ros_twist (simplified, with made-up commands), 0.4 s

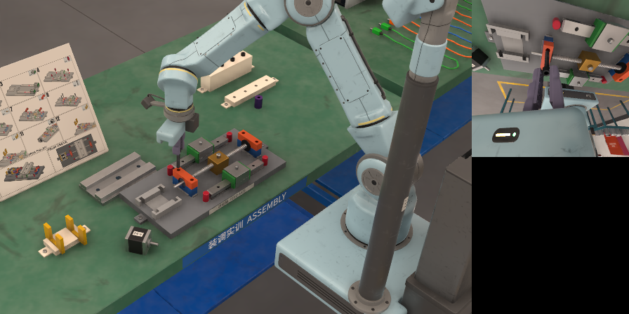R 476 242 133, -1 0 -100, 40 -92 -1, 11. Base. Camera -554 1141 1217, 53 -56 -63, -70 -71 4

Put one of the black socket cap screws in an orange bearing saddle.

twist: {linear: {x: 0.000, y: -0.001, z: -0.023}, angular: {x: -0.02, y: -0.01, z: 0.00}}
gripper: {position: 0.000}
cmd_vel: {linear: {x: 0.000, y: 0.000}, angular: {z: 0.000}}
